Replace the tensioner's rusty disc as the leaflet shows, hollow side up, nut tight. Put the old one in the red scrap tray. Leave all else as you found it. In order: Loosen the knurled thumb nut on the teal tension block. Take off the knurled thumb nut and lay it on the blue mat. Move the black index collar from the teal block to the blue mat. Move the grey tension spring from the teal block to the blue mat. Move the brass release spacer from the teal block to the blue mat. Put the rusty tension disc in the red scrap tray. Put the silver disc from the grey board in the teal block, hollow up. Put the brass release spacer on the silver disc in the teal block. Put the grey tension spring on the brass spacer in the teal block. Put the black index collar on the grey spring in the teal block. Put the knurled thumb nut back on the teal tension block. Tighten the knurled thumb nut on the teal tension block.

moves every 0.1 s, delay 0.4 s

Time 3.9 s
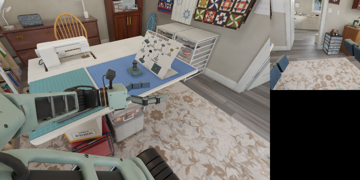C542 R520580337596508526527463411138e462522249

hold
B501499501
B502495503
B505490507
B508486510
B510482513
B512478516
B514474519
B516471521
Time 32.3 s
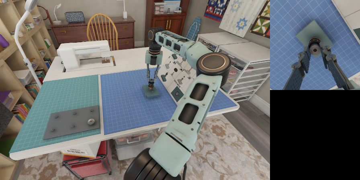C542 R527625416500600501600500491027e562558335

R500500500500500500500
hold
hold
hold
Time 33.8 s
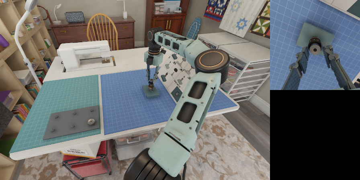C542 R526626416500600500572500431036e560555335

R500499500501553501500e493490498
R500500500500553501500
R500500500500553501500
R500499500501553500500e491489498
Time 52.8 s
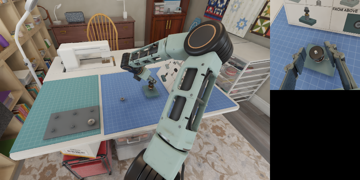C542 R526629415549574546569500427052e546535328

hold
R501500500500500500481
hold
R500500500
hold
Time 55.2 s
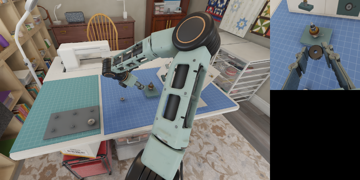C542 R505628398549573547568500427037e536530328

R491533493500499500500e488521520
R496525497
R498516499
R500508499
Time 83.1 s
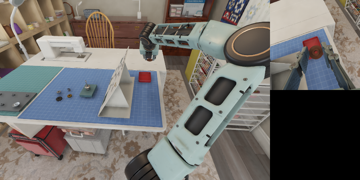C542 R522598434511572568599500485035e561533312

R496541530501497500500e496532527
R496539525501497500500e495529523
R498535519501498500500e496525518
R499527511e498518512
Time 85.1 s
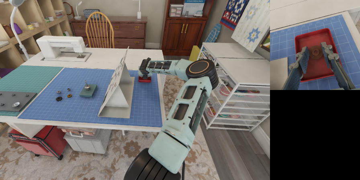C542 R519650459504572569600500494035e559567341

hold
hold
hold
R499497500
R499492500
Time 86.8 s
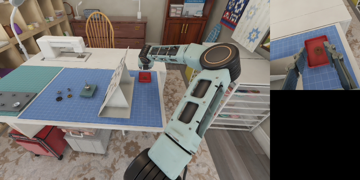C542 R518622447505572570600500492047e561547328

R497463466e498477466
R497464466499501500500e498480465
R498464466499502500500e498484466
R498464467e500488467
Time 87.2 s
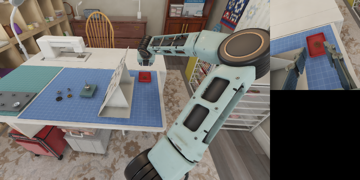C542 R517605432507571570600500491047e562534313

R498467470499501500500e501491471
R498471474499501500500e502495477
R499478480
R500486487
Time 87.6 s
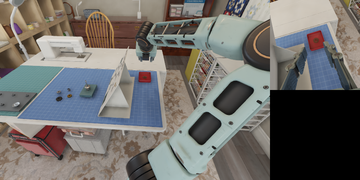C542 R516589417508571569599500489047e561525298

R500493494500501500500
hold
hold
hold
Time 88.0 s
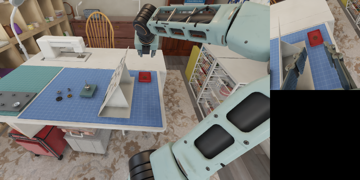C542 R515576405509572569599500488047e562523287

hold
B501502500
B504504500
B507507500
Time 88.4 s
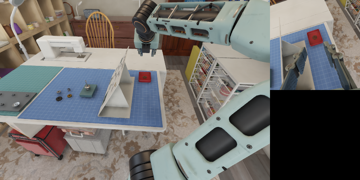C542 R515574404509572569599500487047e561522286

B509510500
B511514500
B514517500
B517519500
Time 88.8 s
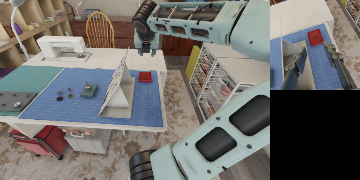C542 R515574404509572569599500487047e562522286

B519522500
B521524500
B523526500
B525528499
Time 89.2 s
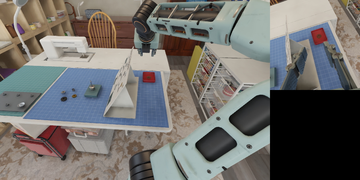C542 R515574404509572569599500487047e563522286

B527531499
B528533500
B529534500
B530535500
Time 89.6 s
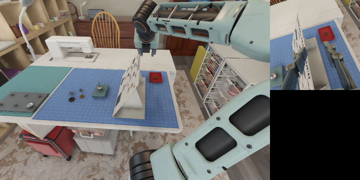C542 R515574404509572569599500487047e563522286

B532537500
B532537500
B533538500
B534539500
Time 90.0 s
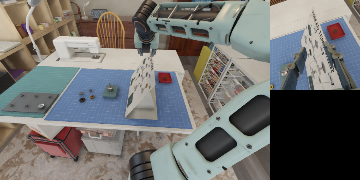C542 R515574404509572569599500487047e564522286

B534539499
B534539499
B534539500
B533538500
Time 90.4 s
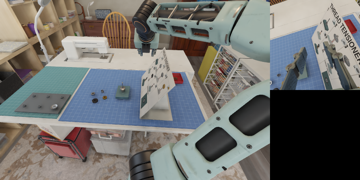C542 R515574404509572569599500487047e564522286

B532537500
B531536500
B531535500
B530534499
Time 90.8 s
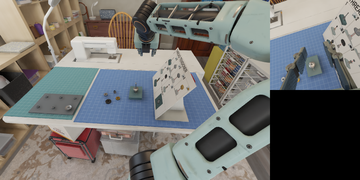C542 R515574404509572569599500487047e564522286

B528532499
B526531500
B524528500
B522526500
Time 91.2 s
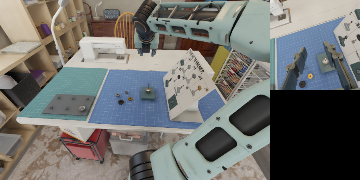C542 R515574404509572569599500487047e564522286

B521524500
B519522500
B516519500
B513516500
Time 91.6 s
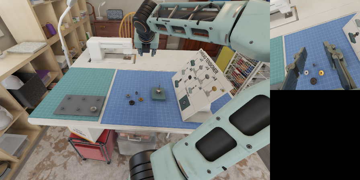C542 R515574404509572569599500487047e563522286

B511513500
B509510500
B507507500
B504504500
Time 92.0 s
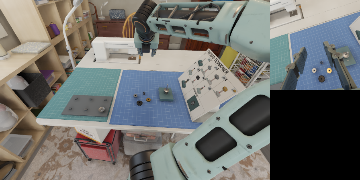C542 R515574404509572569599500487047e563522286

hold
hold
hold
hold
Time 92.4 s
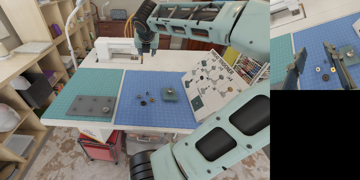C542 R515574404509572569599500487047e562522286

R495504497500500500503
R489510494500501500500
R480517489
R473523485500502500500
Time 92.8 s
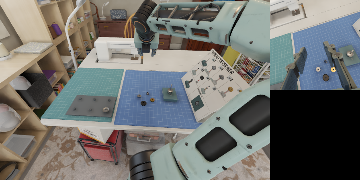C542 R515574404509572569599500487047e561522286

R468527482500503500500
R464530481499503500500
R464531480499502500500
R464530480499502501500
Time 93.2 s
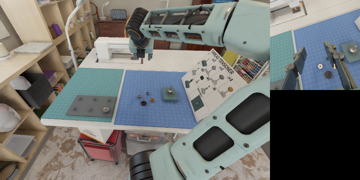C542 R509580400510572569599500486050e559521286

R464530480499502501500e456484503
R464531480500502500500e448484499
R472524484500502500500e455489497
R479518488499501501500e463493495
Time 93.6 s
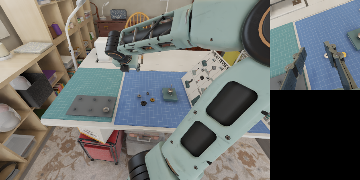C542 R493593392513572568598499481050e546514288

R482516491499501501500e468495495
R481516490e478499504
R480516490500501501500e496504522
R481519490e507509539
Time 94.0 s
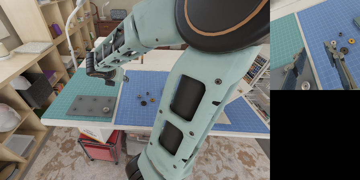C542 R479605384516572568597499478050e525508287

R480521490499501500500e507514547
R476526487499502500500e498519551
R470533485500502501500e484523553
R471535486e475524548
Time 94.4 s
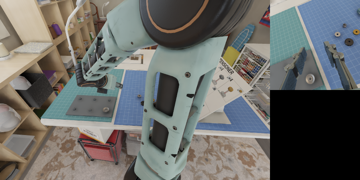C542 R471613380517572567597500476050e515507290

R475536487500501500500e472524542
R484529491e479521530
R492521495
R498512498499500501500
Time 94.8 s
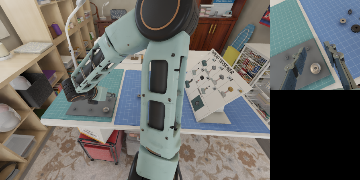C542 R460625374518573566596500473050e514515312

hold
hold
hold
hold
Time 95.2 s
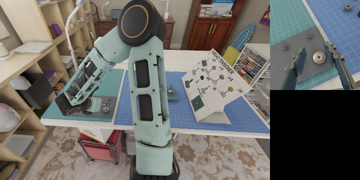C542 R454637370519573566596500472050e504524326

R500504499
R500510498
R501515498
R501518499
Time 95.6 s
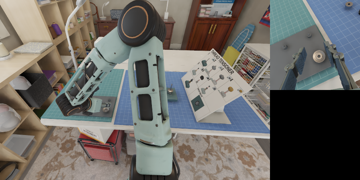C542 R454637370519573565596500472050e504524327

R500516500
R499512499
R500506499
R500502500
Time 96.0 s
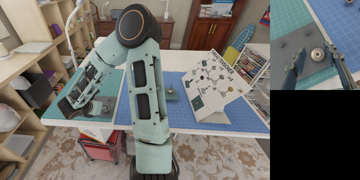C542 R454642369519573565596500472050e503527329

hold
hold
R500500500500500500481
hold
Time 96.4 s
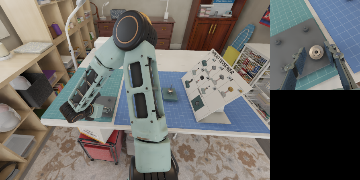C542 R455646369519573565596500472050e500530333

hold
hold
hold
hold
hold
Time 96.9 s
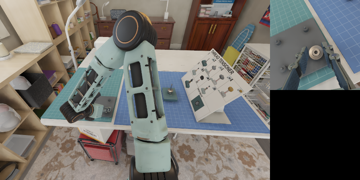C542 R455646369519573565596500472036e500530333

R500500500500500500494
hold
hold
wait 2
R500496500
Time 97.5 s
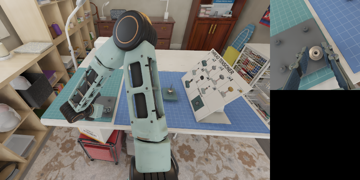C542 R455646369519573565596500472035e500530333

R500490500
R502480500e510487488
R506470502500502500500e516481480
R517465506500505500500e521476471
R529465510500507500500e524476466
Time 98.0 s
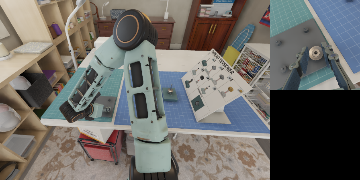C542 R455645369519573565596500472035e501530332

R540473514500510500500e523480470
R546484517500512499500e519488478
R548492518501512499500e516493485
R550495518501513500500e515495488
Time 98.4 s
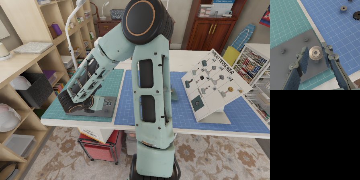C542 R460632371522573564595500468034e507522324

R550495517500513500500e514497491
R550495518500512499500e513498493
R551496518500513499500e513500495
R550496517501513500500e513501498
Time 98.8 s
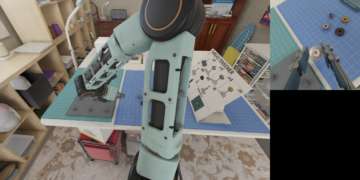C542 R480626379533573560588500452035e517515313

R549495517501512500500e513502500
R550495518500512499500e514504502
R550496518500513499500e514506504
R550495518501513500500e514506506
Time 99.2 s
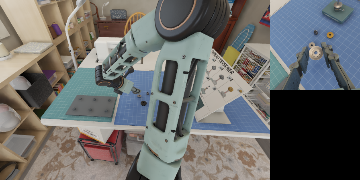C542 R502624387544574552577500436035e523514309

R549495517501512500500e515507507
R549496517500512499500e515509509
R545499516501511499500e514511511
R539502514501510499500e513511512
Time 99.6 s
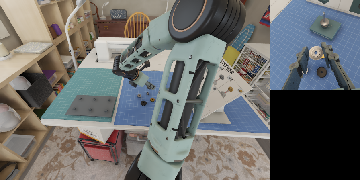C542 R524622395553574542563500422035e529516310

R528505509501507500500
R516507506500504500500
R507505502
hold
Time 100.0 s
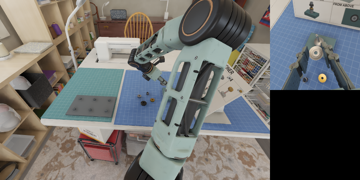C542 R545621402560573533548500412035e536520314

R499500500
hold
hold
hold
